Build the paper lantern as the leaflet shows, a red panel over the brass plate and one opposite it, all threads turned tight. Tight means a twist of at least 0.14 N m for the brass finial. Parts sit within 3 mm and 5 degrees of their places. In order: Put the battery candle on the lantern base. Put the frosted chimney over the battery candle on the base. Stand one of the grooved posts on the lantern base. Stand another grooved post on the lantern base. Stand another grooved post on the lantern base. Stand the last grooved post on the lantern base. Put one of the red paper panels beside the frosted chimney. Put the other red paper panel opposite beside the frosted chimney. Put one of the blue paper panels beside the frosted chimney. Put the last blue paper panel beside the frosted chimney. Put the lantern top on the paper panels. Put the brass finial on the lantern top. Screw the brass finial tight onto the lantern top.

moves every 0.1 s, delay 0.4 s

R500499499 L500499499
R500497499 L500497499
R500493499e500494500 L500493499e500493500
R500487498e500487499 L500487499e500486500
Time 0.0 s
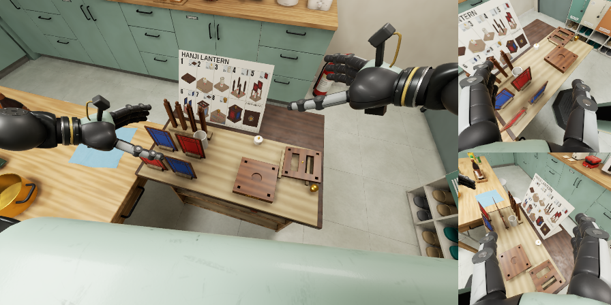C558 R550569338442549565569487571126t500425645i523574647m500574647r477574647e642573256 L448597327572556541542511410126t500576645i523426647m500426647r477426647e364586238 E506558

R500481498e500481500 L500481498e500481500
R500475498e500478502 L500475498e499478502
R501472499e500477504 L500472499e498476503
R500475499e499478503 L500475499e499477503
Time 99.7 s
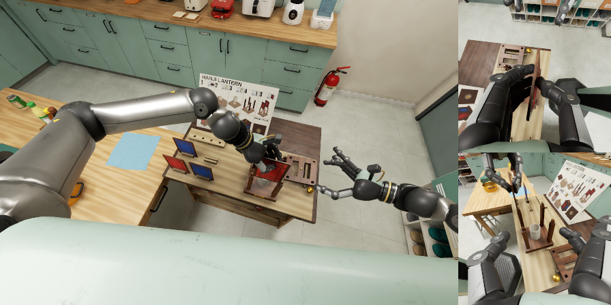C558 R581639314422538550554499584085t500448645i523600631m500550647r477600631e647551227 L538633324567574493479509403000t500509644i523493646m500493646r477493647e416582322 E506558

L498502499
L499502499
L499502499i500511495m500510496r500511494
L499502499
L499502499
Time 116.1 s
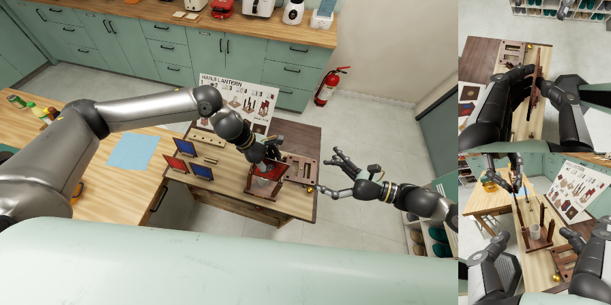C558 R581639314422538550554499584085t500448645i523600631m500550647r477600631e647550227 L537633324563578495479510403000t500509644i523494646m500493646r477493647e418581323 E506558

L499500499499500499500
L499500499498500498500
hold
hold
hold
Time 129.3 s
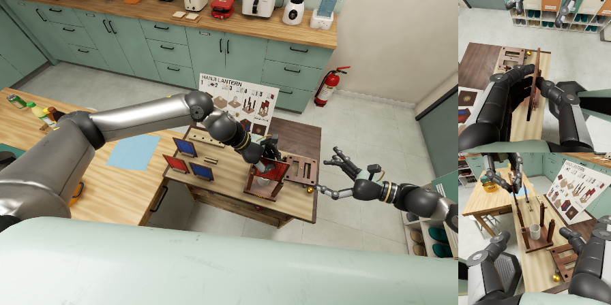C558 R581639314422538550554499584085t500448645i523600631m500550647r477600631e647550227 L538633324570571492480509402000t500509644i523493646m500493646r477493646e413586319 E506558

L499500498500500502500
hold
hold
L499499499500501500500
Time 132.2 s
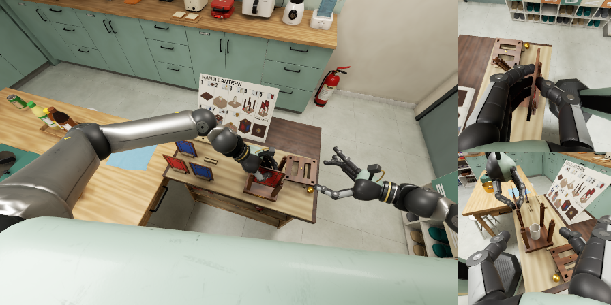C558 R581639314422538550554499584085t500448645i523600631m500550647r477600631e647550227 L537649323568573492480509403000t500509644i523493646m500493646r477493646e414594315 E506558

hold
L498503500
L497509501500501499500
L498519501
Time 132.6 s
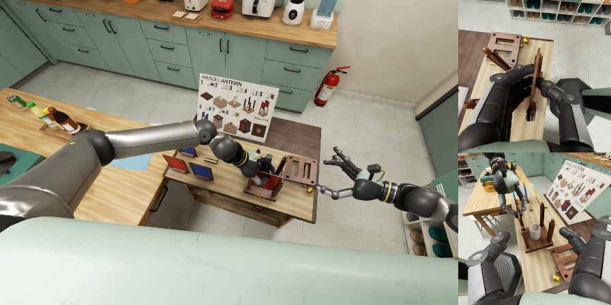C558 R581639314422539550554499584085t500448645i523600631m500550647r477600631e647550227 L538658323568573492480509403000t500509644i523493646m500493646r477493646e415597314 E506558

L498526500
L499525498
L499518499
L499511499
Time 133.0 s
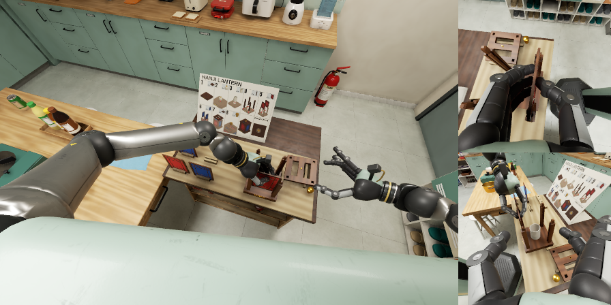C558 R581639314422538550554499584085t500448645i523600631m500550647r477600631e647550227 L537660324569572492479509403000t500509644i523493646m500493646r477493646e415598313 E506558

L499506499
hold
hold
hold
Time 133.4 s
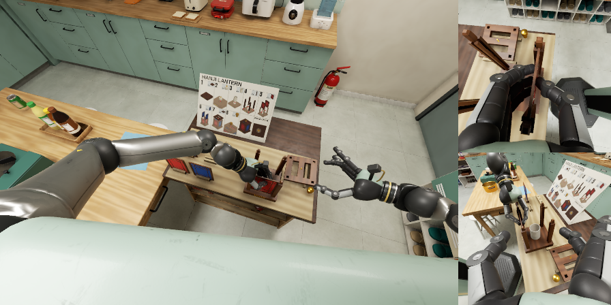C558 R581639314422539550554499584085t500448645i523600631m500550647r477600631e647550227 L537670324569572492479509403000t500509644i523493646m500493646r477493646e416602310 E506558

L499500499t500490496i500505498m500505498r500506498
Lt500501500i500501500m500501500r500501500
Li500499500m500499500r500499500
L498499499
L499495499t500500499i500499500m500499500r500499500
L499488499t500501500i500499500m500499500r500499500
L499478499t500505500i500494500m500495500r500495500e497489507
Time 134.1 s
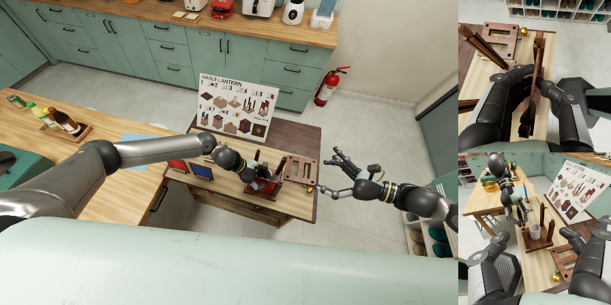C558 R581639314422538550554499584085t500448645i523600631m500550647r477600631e647550227 L537672324569572492479509403000t500510645i523493647m500492647r477492647e417603310 E506558

L497472500t500510500i500491500m500491500r500491500
L489472504t500508500
L478476508500501501500t500505500
L464487512500502502500
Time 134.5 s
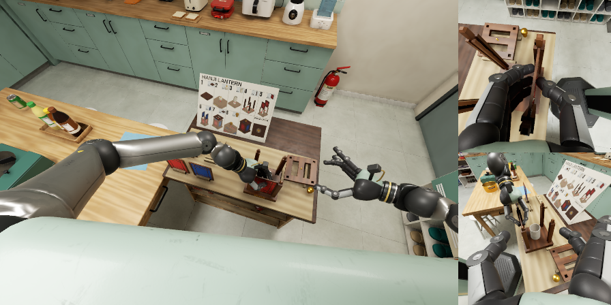C558 R581639314422538550554499584085t500448645i523600631m500550647r477600631e647550227 L537670324569572492479509403003t500512644i523491647m500491647r477491647e416602310 E506558

L453495517500502502500
L446503519e467483491
L443508518500502501500
L443509518
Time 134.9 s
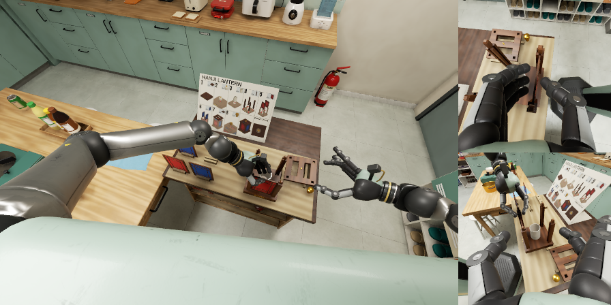C558 R581639314422538550554499584085t500448645i523600631m500550647r477600631e647550227 L532659326568573492478509403019t500519645i523483647m500483647r477483647e411596313 E506558

L442508518500501501500
L443505517500501501500
L442502516
L441500516e478482488
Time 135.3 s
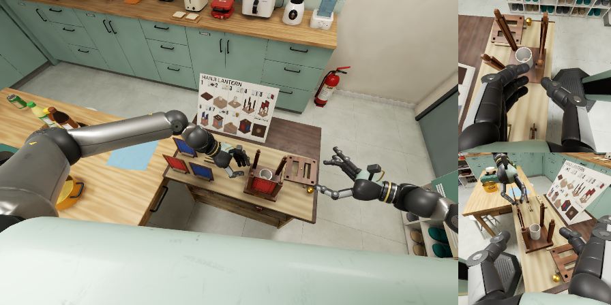C558 R581639314422538550554499584085t500448645i523600631m500550647r477600631e647551227 L511660334566574490476509403020t500520645i523482647m500482647r477482647e397589309 E506558

L441500515e481482490
L442500514
L442500513
L440499512501499499500
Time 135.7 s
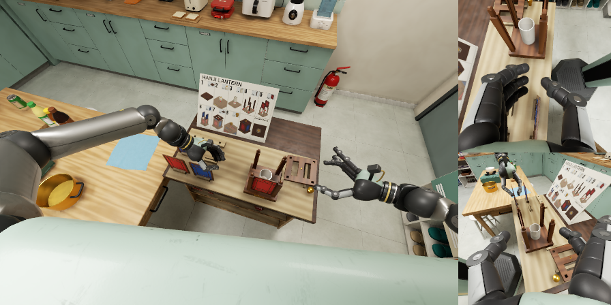C558 R581639314422538550554499584085t500448645i523600631m500550647r477600631e647551227 L486662342565575490475509404020t500520645i523482647m500482647r477482647e385583302 E506558

L441501511
L443504510501499499500
L446507509501499499500
L461511506501499499500
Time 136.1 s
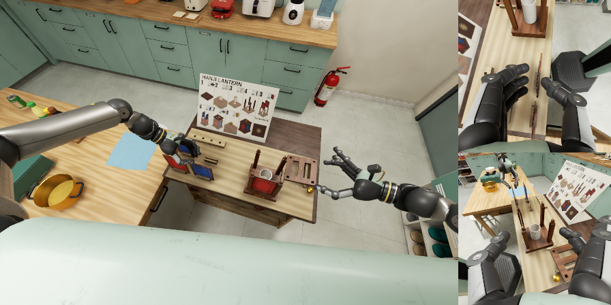C558 R581639314422539550554499584085t500448645i523600631m500550647r477600631e647551227 L460662348566575490475509404020t500520645i523482647m500482647r477482647e377576296 E506558

L476514504501499499500
L492513501
L502510499
L504506498
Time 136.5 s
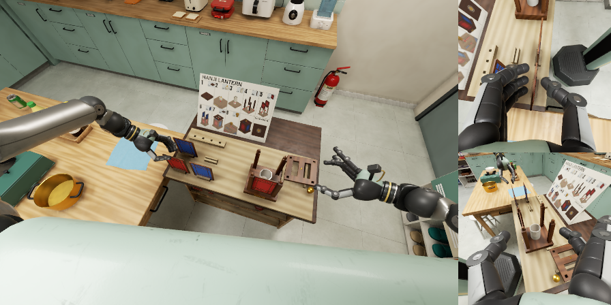C558 R581639314422539550554499584085t500448645i523600631m500550647r477600631e647551227 L436664353567573492477511403020t500520645i523482647m500482647r477482647e374574293 E506558

hold
hold
hold
L504503499
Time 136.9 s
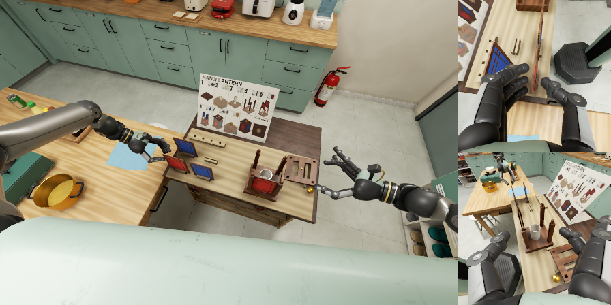C558 R581639314422539550554499584085t500448645i523600631m500550647r477600631e647551227 L430669355568573493477512403020t500520645i523482647m500482647r477482647e376576294 E506558

L508508499e504501503
L513513499501499500500
L516515499
L515514498
L510510498
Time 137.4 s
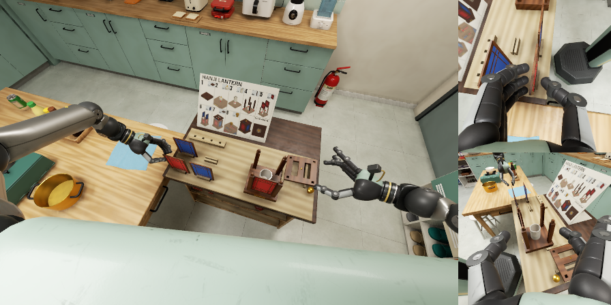C558 R581639314422539550554499584085t500448645i523600631m500550647r477600631e647551227 L431671355568573493478512403020t500520645i523482647m500482647r477482647e376576294 E506558

L505506498
hold
hold
hold
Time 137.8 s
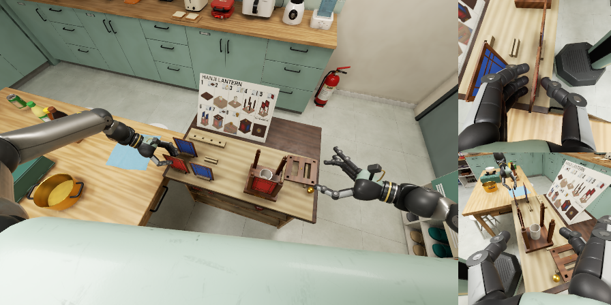C558 R581639314422539550554499584085t500448645i523600631m500550647r477600631e647550227 L437676355568573494478513403020t500520645i523482647m500482647r477482647e378579296 E506558

Lt500497500i500504500m500504500r500504500
L500499499t500496500i500506500m500506500r500506500
Lt500496500
Lt500496501i500506500m500506500r500506500
Lt500496501i500506500m500506500r500506500
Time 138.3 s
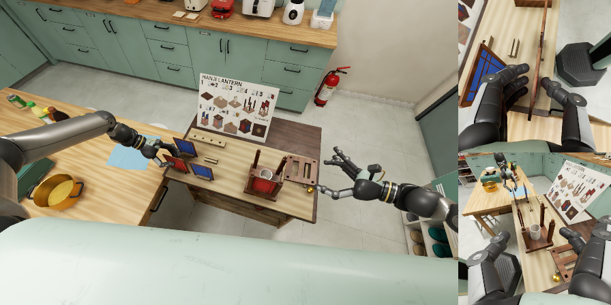C558 R581639314422539550554499584085t500448645i523600631m500550647r477600631e647550227 L439678354568573495478513403020t500520645i523482647m500482647r477482647e379580296 E506558

Lt500495500i500506500m500506500r500506500
Lt500494500i500506500m500506500r500506500
Lt500494500r500505500
L500496499t500496499i500502499m500502499r500503499
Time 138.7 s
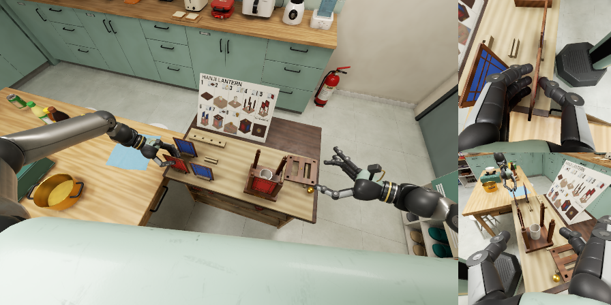C558 R581639314422539550554499584085t500448645i523600631m500550647r477600631e647550227 L439678354568573494478513403009t500515645i523489647m500489647r477488647e379580296 E506558

L500491499t500489495i500506497m500506497r500506497
L500484499t500481490i500510495m500510495r500510495
L500475499t500479488i500512494m500511494r500511494
L501468500t500479488i500513494m500512494r500512494
